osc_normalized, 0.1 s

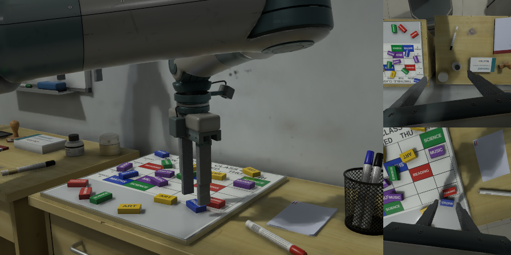R 510 -375 794, 0 0 -100, -56 -83 0, 56. L 723 106 993, 0 0 -100, 0 100 0, 128. Base. Camera -201 -762 1107, 86 47 -22, 48 -88 -3

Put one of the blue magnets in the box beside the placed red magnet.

[0.000, 0.000, -0.027, 0.000, 0.000, 0.000, 0.12, 0.000, 0.000, 0.000, 0.000, 0.000, 0.000, -1.00, 0.000, 0.000, 0.000]
